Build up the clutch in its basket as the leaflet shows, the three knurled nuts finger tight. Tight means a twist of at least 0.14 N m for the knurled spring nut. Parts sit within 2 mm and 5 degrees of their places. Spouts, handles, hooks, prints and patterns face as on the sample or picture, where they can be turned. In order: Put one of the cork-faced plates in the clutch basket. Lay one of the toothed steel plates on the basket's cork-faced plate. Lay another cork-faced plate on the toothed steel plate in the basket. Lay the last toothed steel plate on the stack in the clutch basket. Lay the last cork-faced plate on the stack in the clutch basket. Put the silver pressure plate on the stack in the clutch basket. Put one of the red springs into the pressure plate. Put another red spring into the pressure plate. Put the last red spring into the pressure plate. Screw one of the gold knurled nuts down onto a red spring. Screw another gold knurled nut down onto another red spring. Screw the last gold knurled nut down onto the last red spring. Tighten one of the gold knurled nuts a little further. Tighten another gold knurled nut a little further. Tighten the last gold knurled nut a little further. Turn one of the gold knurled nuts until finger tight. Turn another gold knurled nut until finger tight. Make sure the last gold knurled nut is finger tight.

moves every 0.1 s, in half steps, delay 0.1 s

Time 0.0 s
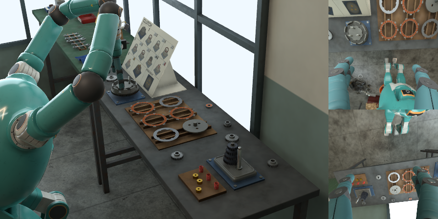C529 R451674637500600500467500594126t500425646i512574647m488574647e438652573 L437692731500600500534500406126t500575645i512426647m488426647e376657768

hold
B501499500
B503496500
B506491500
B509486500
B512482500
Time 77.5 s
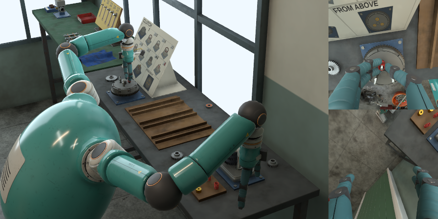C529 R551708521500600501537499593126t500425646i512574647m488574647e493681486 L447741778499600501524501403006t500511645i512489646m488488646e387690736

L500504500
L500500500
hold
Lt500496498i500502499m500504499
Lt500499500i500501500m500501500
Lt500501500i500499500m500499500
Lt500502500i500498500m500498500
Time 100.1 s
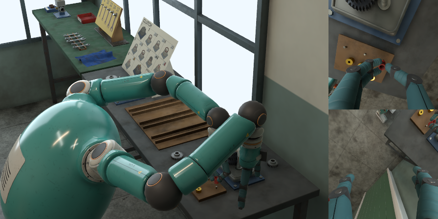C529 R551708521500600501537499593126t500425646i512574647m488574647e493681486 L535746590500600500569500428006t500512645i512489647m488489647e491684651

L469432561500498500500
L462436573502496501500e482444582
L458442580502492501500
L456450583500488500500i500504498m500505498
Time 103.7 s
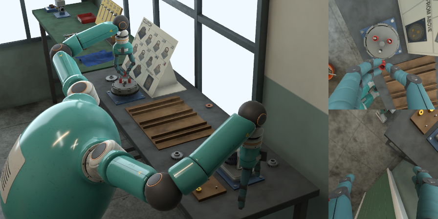C529 R551708521500600501537499593126t500425646i512574647m488574647e493681486 L443727767500600500600500507006t500512646i512489647m488489647e380690734

L491510516m500504498
hold
hold
hold
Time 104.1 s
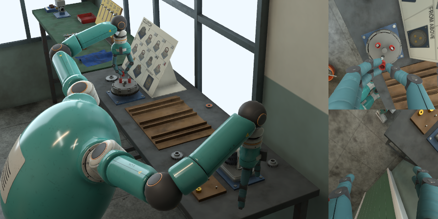C529 R551708521500600501537499593126t500425646i512574647m488574647e493681486 L442728770500600500600500507006t500512645i512489647m488489647e380690733

hold
hold
L500510500
L500520500501500503500
L500528500
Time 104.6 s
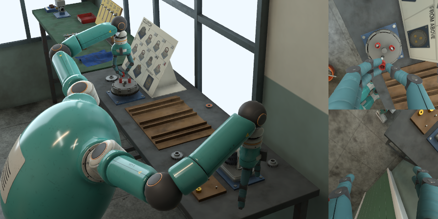C529 R551708521500600501537499593126t500425646i512574647m488574647e493681486 L442730770500600500600500507006t500512645i512489647m488489647e380690733

L501536498
L500540500
L500538500
L500532500
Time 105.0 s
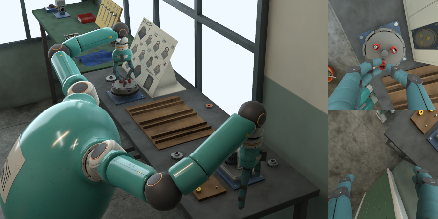C529 R551708521500600501537499593126t500425646i512574647m488574647e493681486 L442737770498600501600502507006t500512645i512489647m488489647e379690733

L500522500
L500510500
hold
L500500500
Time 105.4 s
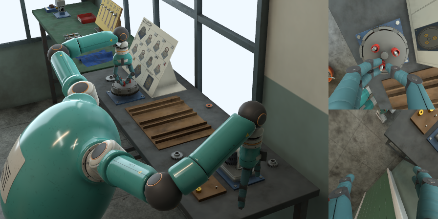C529 R551708521500600501537499593126t500425646i512574647m488574647e493681486 L442741770499600501600501507006t500512645i512489647m488489647e378690733

hold
Lt500497499i500502499m500503499
Lt500499500i500501500m500501500
Lt500501500i500499500m500499500
Lt500502500i500498500m500498500
Lt500503500i500496500m500497500
Lt500504500i500496500m500496500
Lt500502500
hold
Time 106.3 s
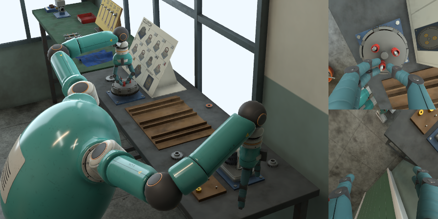C529 R551708521500600501537499593126t500425646i512574647m488574647e493681486 L442741770499600501600501507014t500516646i512485647m488485647e378690733

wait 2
L500498500t500506500i500494500m500494500
L500494500
L500486500
L502476497
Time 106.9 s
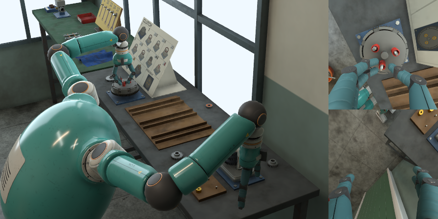C529 R551708521500600501537499593126t500425646i512574647m488574647e493681486 L442740770498600501600501507025t500522646i512480647m488480647e378690733

L509464484e505504503
L517456466e507504504
R500500500 L530466441e507502504
L543482418
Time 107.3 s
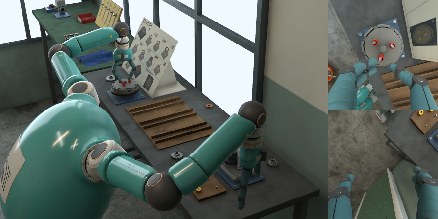C529 R551708521500600501537499593126t500425646i512574647m488574647e493681486 L444734766499600501600501507027t500523646i512478647m488478647e379690733

L547494407
L548498405500498500500
L548500405500494500500
L550500406498492499500
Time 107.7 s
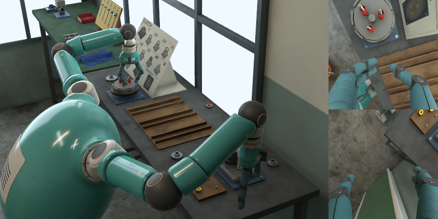C529 R551708521500600501537499593126t500425646i512574647m488574647e493681486 L454731747498600501600501508027t500523646i512478647m488478647e382689734

L550500406498492499500
L550500406498490499500
L548500405498488499500
L548500405498488499500
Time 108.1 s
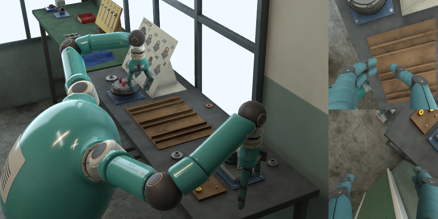C529 R551708521500600501537499593126t500425646i512574647m488574647e493681486 L464731726499600501599501514027t500523646i512478647m488478647e393686737

L550500406498488499500
L550500406498488499500
L548500405498488499500e591476495
L548500405498488499500e593470487
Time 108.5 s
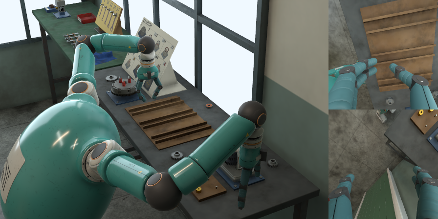C529 R551708521500600501537499593126t500425646i512574647m488574647e493681486 L475731705499600501597501523027t500523646i512478647m488478647e410682739

L546498404498488499500e594472481
L545500403498488499500e596476475
L545500403498488499500e596476466
L543500402498488499500
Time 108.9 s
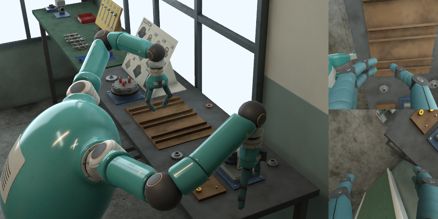C529 R551708521500600501537499593126t500425646i512574647m488574647e493681486 L486731684499600500595501531027t500523646i512478647m488478647e432676735

L541500401498488499500
L541500401499488497500
L539500400499488497500e584480435
L538500402498488499500e577478427
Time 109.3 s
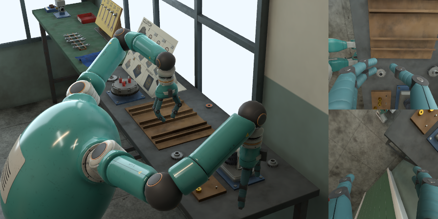C529 R551708521500600501537499593126t500425646i512574647m488574647e493681486 L495731663499600500592500540027t500523646i512478647m488478647e453672724

L540500403498490499500
L541500401498490499500
L541500401500488500500
L540504403500488500500
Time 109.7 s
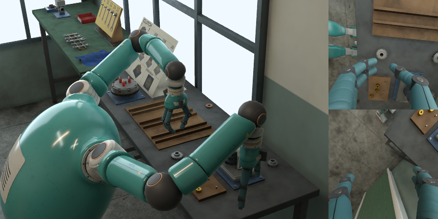C529 R551708521500600501537499593126t500425646i512574647m488574647e493681486 L504731641500600500588500548027t500523646i512478647m488478647e470668707

L539518405499490497500
L537532408499492497500e544508412
L536544414498494499500
L532552421
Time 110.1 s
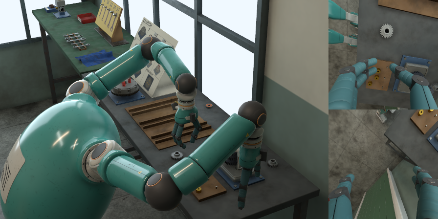C529 R551708521500600501537499593126t500425646i512574647m488574647e493681486 L513735620500600501584500554027t500523646i512478647m488478647e482669687

L526556436
L519552455
L511540477
L505526491
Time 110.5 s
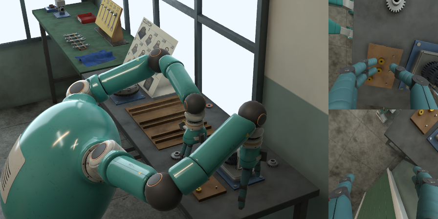C529 R551708521500600501537499593126t500425646i512574647m488574647e493681486 L519746606500600500583500556027t500523646i512478647m488478647e489676673

L501514498
hold
hold
hold
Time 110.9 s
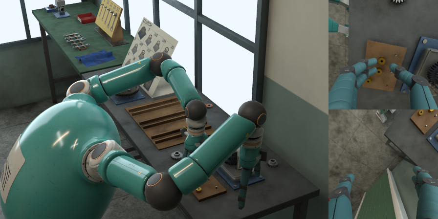C529 R551708521500600501537499593126t500425646i512574647m488574647e493681486 L519750605500600500583500555027t500523646i512478647m488478647e490678672

hold
L500506500
L497514501
L497524501
L499530502500498500500
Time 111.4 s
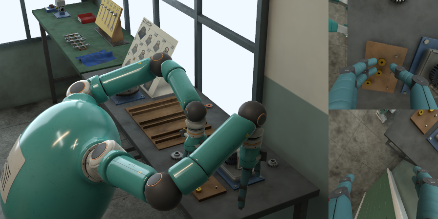C529 R551708521500600501537499593126t500425646i512574647m488574647e493681486 L519752605500600500583500555027t500523646i512478647m488478647e490678672

L498528499
L500518500
L500508500
hold
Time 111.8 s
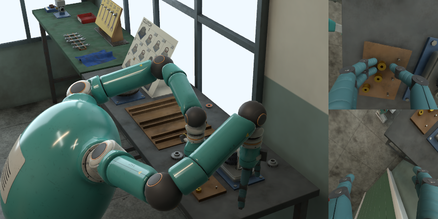C529 R551708521500600501537499593126t500425646i512574647m488574647e493681486 L519757605500600500583500556027t500523646i512478647m488478647e491681672

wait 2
Lt500494500i500506500m500506500
hold
Lt500494500m500506500
Lt500494500i500506500m500506500
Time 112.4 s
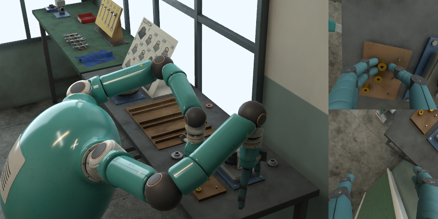C529 R551708521500600501537499593126t500425646i512574647m488574647e493681486 L519757605500600500583500556018t500518646i512483647m488483647e491681672

Lt500494500i500506500m500506500
Lt500494500i500506500m500506500
Lt500498499i500502499m500503499
Lt500495497i500504498m500505498
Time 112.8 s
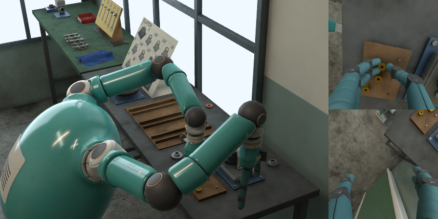C529 R551708521500600501537499593126t500425646i512574647m488574647e493681486 L519757605500600500583500556011t500514647i512487648m488486648e491681672

Lt500491496i500506497m500507497
Lt500490495i500507497m500507496
L500496500t500490496m500508497
L499488502
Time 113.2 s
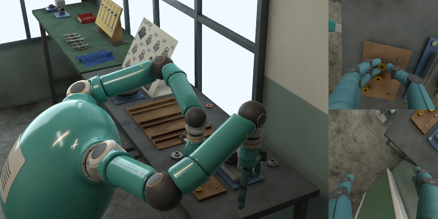C529 R551708521500600501537499593126t500425646i512574647m488574647e493681486 L519757605500600500583500556009t500513646i512487647m488487647e491681672

L500474504
L497458510
L490444522
L480436542500498500500
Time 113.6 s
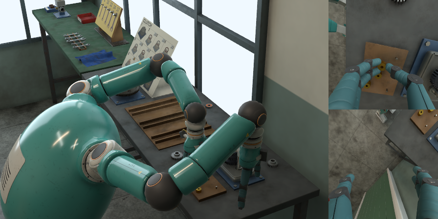C529 R551708521500600501537499593126t500425646i512574647m488574647e493681486 L518750606500600500583500556009t500513645i512487647m488487647e489677675

L475434562500494500500
L470436575500486500500
L466440582502476501500e452458574
L465446584501468503500e446460573
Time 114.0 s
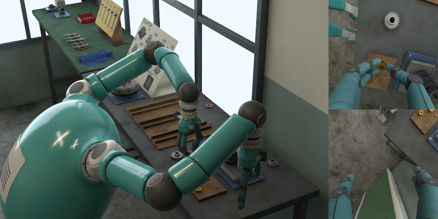C529 R551708521500600501537499593126t500425646i512574647m488574647e493681486 L513738618501600500580499561009t500513645i512487647m488487647e483670686

L464454586499462502500
L463468592500458500500
L463482596502456501500
L460492597501456503500
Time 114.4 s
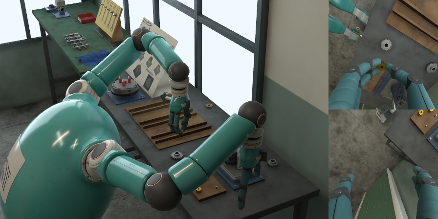C529 R551708521500600501537499593126t500425646i512574647m488574647e493681486 L504727640501600500556500583009t500513645i512487647m488487647e466663708

L460498597500458500500
L462500598500456500500e419506568
L460500597502456501500e415510562
L460500597502456501500e417518556
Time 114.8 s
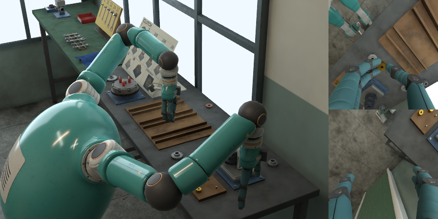C529 R551708521500600501537499593126t500425646i512574647m488574647e493681486 L496727659501600499530500595009t500513645i512487647m488487647e453664720

L462500598502456501500e413524554
L462500598500456500500e410528547
L460500597500458500500e410532540
L459500599501456503500e412534532
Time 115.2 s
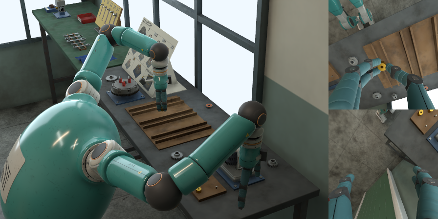C529 R551708521500600501537499593126t500425646i512574647m488574647e493681486 L488727680501600500497500600009t500513645i512487647m488487647e433669732

L459500599501456503500
L460500597500456500500
L462500598501456498500
L462500598502456501500
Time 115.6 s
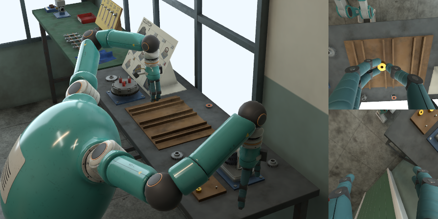C529 R551708521500600501537499593126t500425646i512574647m488574647e493681486 L478727702500600499464501593009t500513645i512487647m488487647e413678738

L460500597502456501500
L460500597502456501500
L460500597502458501500
L460500597500458500500
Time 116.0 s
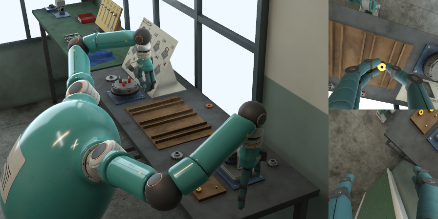C529 R551708521500600501537499593126t500425646i512574647m488574647e493681486 L468727726500600500432500573009t500513645i512487647m488487647e395687738

L460500597500456500500
L460500597502456501500
L462500598502460501500
L462500598500464500500e481512496
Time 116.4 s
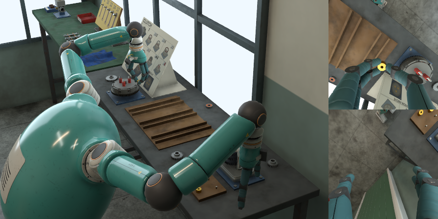C529 R551708521500600501537499593126t500425646i512574647m488574647e493681486 L460727745500600499414500551009t500513645i512487647m488487647e389689737

L461500595500470500500e491510499
L461500595502478501500e498500499
L466502587502488501500e503496499
L471502573e506498501
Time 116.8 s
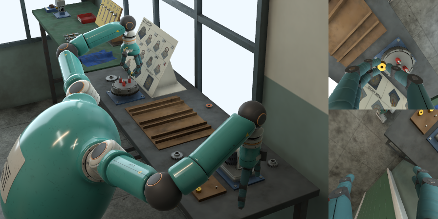C529 R551708521500600501537499593126t500425646i512574647m488574647e493681486 L451727766500600499404500530009t500513645i512487647m488487647e387690736

L479506552503500499500e505500503
L488510532
L494508515502500501500
L500504504
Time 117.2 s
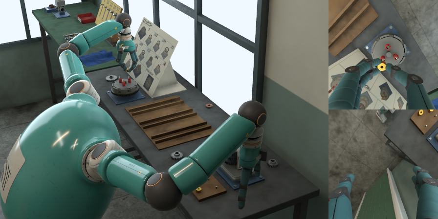C529 R551708522500600501537499593126t500425646i512574647m488574647e493681486 L446728778501600500404501528009t500513645i512487647m488487647e388690737

hold
L500500500
hold
hold
L501506498500486500500
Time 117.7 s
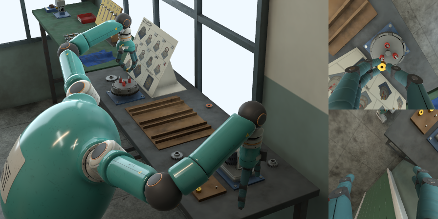C529 R551708521500600501537499593126t500425646i512574647m488574647e493681486 L446729779500600500404500528009t500513645i512487647m488487647e388690737

L501514498500468500500
L499520497500448500500
L499522497500438500500
L501522498500454500500
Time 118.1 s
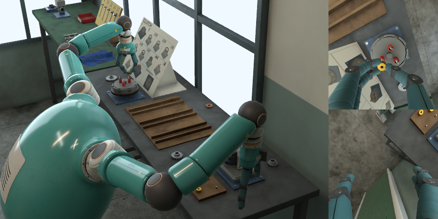C529 R551708521500600501537499593126t500425646i512574647m488574647e493681486 L446733779500600500400500493009t500513645i512487647m488487647e387690736

L500522500500476500500
L500520500
L500514500
L500508500
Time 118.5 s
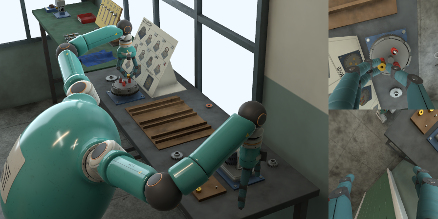C529 R551708521500600501537499593126t500425646i512574647m488574647e493681486 L446737779500600500402500482009t500513645i512487647m488487647e386690736

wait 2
Lt500487495i500510496m500512495
L498500499500504500500t500485494i500512495m500513494
L498500499500528500500e499510502
L499502502500558500500
